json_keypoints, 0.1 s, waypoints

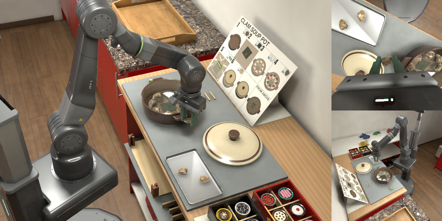R 435 -215 134, 0 -1 -100, -12 99 -1, 33. Base. Camera -408 -944 1179, 52 53 -67, 72 -69 2
{"arm": {"points": [434.6, -213.5, 254.0, 437.8, -240.6, 134.3, 431.6, -188.4, 133.8]}, "base": [0.0, 0.0, 0.000]}

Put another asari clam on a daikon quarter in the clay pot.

{"arm": {"points": [510.1, -121.0, 234.1, 498.4, -143.2, 114.0, 522.0, -98.1, 114.1]}, "base": [-0.1, 0.0, 0.000]}
